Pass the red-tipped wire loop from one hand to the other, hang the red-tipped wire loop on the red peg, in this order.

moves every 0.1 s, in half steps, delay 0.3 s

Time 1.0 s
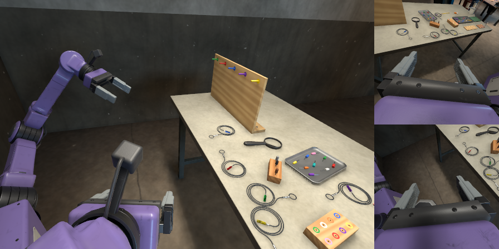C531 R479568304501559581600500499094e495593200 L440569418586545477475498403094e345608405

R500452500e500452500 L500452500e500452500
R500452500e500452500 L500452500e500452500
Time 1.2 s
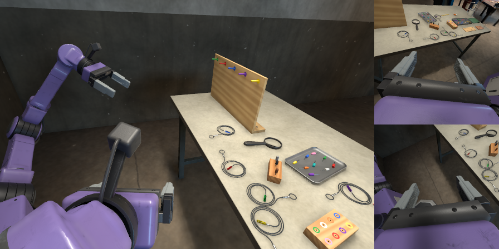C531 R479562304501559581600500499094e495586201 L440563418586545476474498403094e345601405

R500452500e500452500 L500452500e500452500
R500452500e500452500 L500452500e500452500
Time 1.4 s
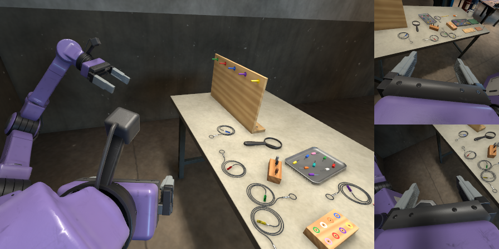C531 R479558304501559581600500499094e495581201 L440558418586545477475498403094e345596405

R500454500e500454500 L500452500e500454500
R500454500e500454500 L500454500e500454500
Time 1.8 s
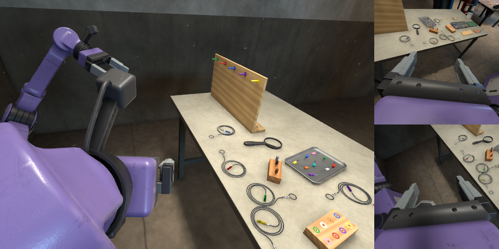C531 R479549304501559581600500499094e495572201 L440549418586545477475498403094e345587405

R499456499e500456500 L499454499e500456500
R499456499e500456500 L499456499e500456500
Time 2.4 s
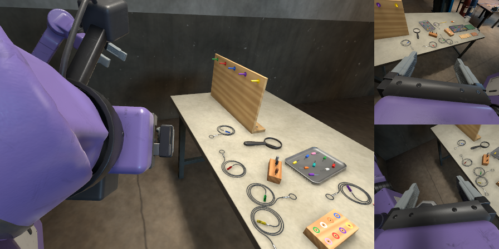C531 R479536304501559581600500499094e495559201 L440536418586545477475498403094e345574405

hold
hold
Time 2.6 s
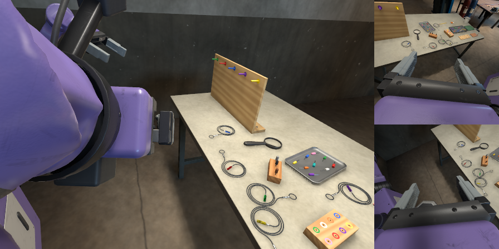C531 R479533304501559581600500499094e495557200 L440533418586545477475498403094e345572405

hold
L500498500
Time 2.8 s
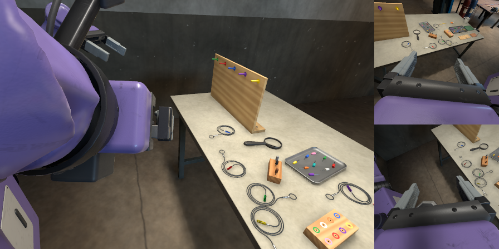C531 R479533304501559581600500499094e495557200 L440533418586545477474498403094e344572405

B501500502
B505500509
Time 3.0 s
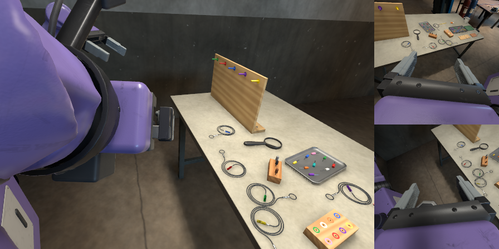C531 R479533304501559581600500499094e495557200 L440533418586545476474498403094e345572405

B512500521
B519501534
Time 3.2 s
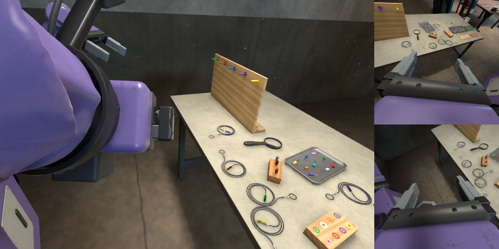C531 R479533304501559581600500499094e496557200 L440533418586545477475498403094e345572405

L502502504 B525501546
L499502504 B530502555
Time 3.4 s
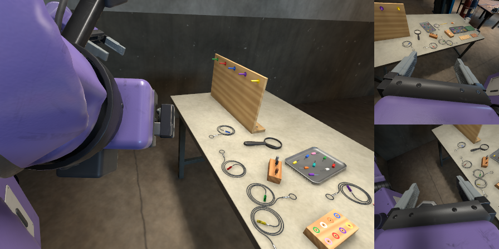C531 R480533307499559581600500502094e499557204 L438533420587545479477499403094e343572405

R500500503 B535502563
R500500503 B539502570
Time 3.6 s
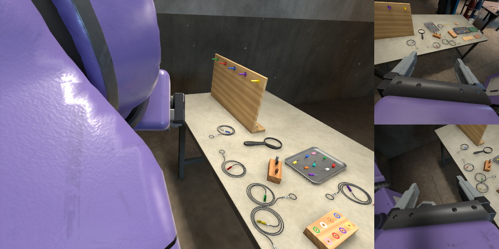C531 R482533313495559581600500506094e503557209 L434533425588545483482498402094e341572405

L500500503 B542503574
B543503578
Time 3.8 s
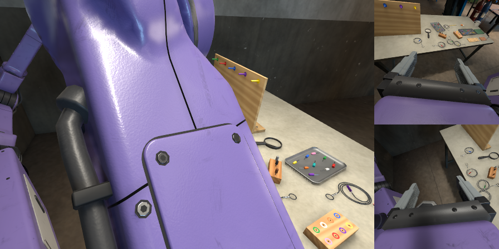C531 R484533325488559580599500515094e514557221 L427533432589545491491498400094e336572404

B543503578
B542503576
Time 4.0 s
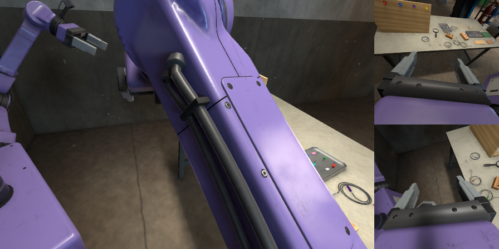C531 R485533340480559578597500525094e526557239 L417533440589545500501498400094e330572402

B540503572
L499500499 B537503566
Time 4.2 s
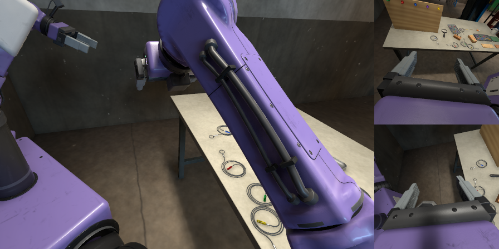C531 R485533360468559574592500539094e542557271 L403533449588545513516498401094e321572398

B533502558
B528502548
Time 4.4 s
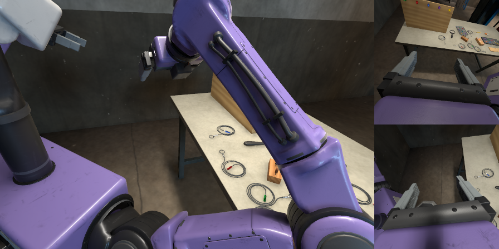C531 R483533372462559571588500547094e545557283 L393533453587545521524498403094e318572396

L500498497 B522501538
B515501527
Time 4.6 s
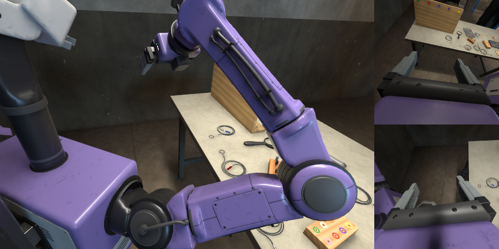C531 R479533385455559567583500555094e551557303 L383533457584545529534498406094e312572393

L503498497 B508501514
R503498494 B503501502
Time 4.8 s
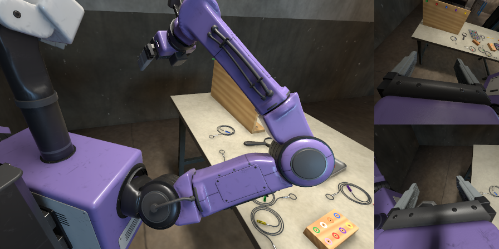C531 R476533396450559563578500562094e554557325 L373533460582545536541498409094e308572389

L503498497 B504501491
B508500480
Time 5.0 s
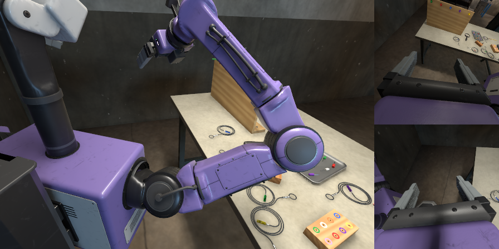C531 R475533399449559562577500564094e554557328 L371533461581545538543498410094e307572388

B514500469
L504502507 B519500458
